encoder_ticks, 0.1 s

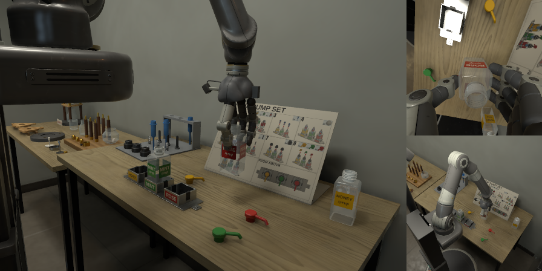R joints -27 34 -27 128 31 29 -64, 480 25 194, 2 1 -100, 90 44 3, 52, tips 0 -37 175, 30 35 178, 0 38 178, -30 35 178. Torso joints 924. Base. Camera 1 -557 381, 53 82 -23, 84 -54 3
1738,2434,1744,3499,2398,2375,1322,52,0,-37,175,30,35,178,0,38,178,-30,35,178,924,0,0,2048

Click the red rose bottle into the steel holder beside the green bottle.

1689,2420,1759,3566,2455,2319,1395,37,0,-18,170,30,25,176,0,25,176,-30,25,176,924,0,0,2048
